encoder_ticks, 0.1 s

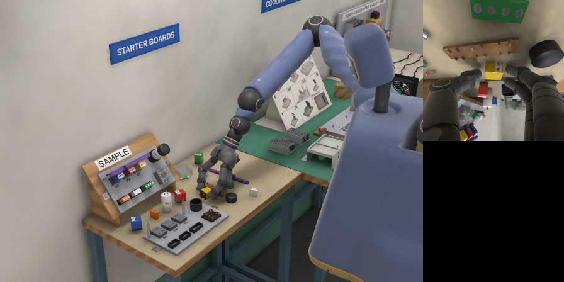R joints 114 39 -124 129 -29 -5 12, 633 14 29, 17 56 -81, -96 29 0, 48, tips 0 -37 177, 15 34 177, -15 35 178. Torso joints 581. Camera -344 1392 1069, 51 -74 -45, -83 -56 -1
3349,2489,634,3517,1718,1995,2183,48,0,-37,177,15,34,177,-15,35,178,581

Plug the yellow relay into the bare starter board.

3346,2489,632,3516,1719,1988,2181,42,0,-32,177,15,31,178,-15,31,178,580
